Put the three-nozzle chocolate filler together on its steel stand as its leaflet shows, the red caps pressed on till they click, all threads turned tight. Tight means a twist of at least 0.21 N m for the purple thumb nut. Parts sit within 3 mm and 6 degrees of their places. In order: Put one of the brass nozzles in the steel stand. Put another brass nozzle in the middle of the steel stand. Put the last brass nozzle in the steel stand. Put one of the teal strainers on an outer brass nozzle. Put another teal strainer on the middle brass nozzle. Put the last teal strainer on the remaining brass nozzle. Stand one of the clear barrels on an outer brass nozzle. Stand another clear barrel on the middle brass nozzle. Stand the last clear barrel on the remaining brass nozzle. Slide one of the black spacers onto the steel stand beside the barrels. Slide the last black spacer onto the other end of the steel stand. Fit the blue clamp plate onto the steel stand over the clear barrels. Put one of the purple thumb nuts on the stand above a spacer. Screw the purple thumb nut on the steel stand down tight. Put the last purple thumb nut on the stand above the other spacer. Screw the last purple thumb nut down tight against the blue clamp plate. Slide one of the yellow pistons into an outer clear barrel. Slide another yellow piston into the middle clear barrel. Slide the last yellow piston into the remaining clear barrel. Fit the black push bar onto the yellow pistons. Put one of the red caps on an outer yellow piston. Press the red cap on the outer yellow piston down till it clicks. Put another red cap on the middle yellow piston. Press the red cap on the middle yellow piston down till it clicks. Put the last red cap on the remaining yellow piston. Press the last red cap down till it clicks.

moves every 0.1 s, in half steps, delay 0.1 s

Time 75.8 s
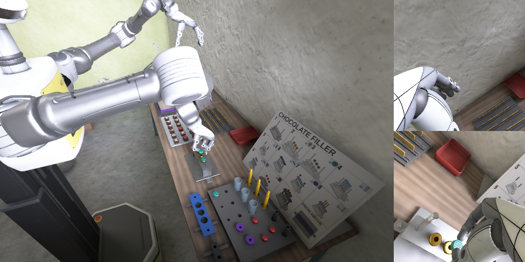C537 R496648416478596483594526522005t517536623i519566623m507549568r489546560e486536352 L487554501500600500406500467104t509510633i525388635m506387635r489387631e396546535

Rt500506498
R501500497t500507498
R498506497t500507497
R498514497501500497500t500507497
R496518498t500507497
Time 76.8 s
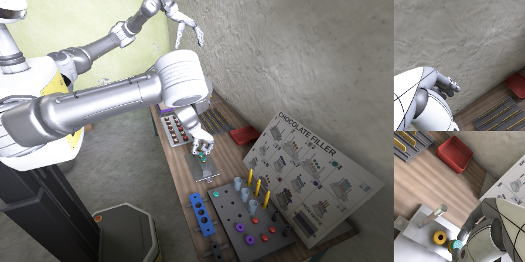C537 R496653416479596483594525522005t517536623i519566623m507549568r489546560e487538354 L487554501500600500406500467104t509510633i525388635m506387635r489387631e396546535

R498500497t500507497
Rt500507498
Rt500507498
Rt500504499i501496499
Rt500501500i500499500
Rt500499500i500501500
hold
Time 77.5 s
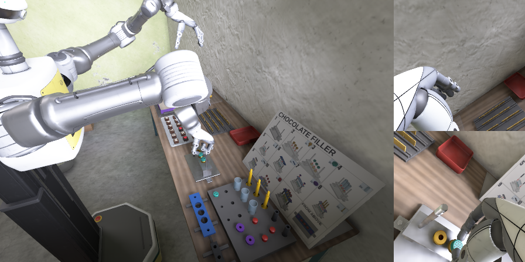C537 R496653416479596483594525522006t517535623i519566624m507549568r489546560e487539355 L486554501500600500406500467104t509510633i525388635m506387635r489387631e396546535

Rt500499500i500502500
Rt500498500
Rt499495500i499504500
Rt499493500i499505500m500499505r500498504
Rt499495500m500498508r500497507
Rm500498508r500498508
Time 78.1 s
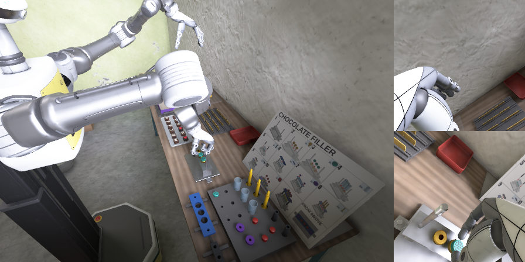C537 R496654416479596483594525522013t516531623i518571624m507548569r489546561e487539355 L487554500500600500406500467104t509510633i525388635m506387635r489387631e396546535

R499490498i500501500m500500507r500499506
R499468496t500498500i500502500r500500504
R502444489m500501503r500500503
R504422478
R507416464
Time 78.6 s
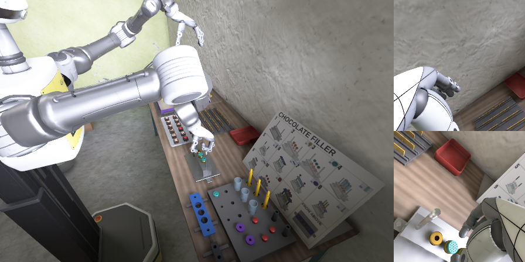C537 R496648415479596483594524522018t516527623i518574624m507547579r489543570e486535352 L487554501500600500406500467104t509510633i525388635m506387635r489387631e396546535

R514422449503500501500
R520438433m500500501
R524456418503500501500
R527478409502500503500e488488409
R530498402504500502500e487498407
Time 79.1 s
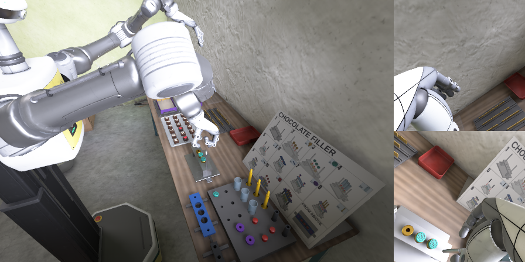C537 R500631402480597485595524523018t516526623i518575624m507547580r489544571e483523333 L486554500500600500406500467104t509510633i525388635m506387635r489387631e396546535

R530516399
R528536403503498501500
R525554413
R521570428503500501500
R515578444
